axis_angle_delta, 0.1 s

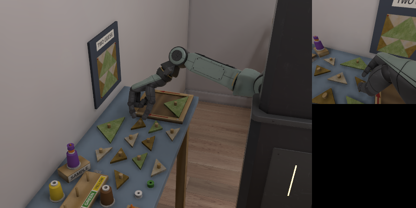R 98 518 898, -47 1 -89, 8 100 -3, 10, tips 20 36 149, 21 77 151, 8 52 89, -13 49 80. Base. Camera -932 167 1603, 82 23 -52, 27 -96 -1

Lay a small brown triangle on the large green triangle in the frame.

position: 0.1 0.0 -0.7; gripper: 0.9; thumb: 0.0 0.1 0.0; index: 0.0 0.1 0.0; middle: 0.0 0.0 0.0; ring: 0.0 0.0 0.0
base: 0.0 0.0 0.0
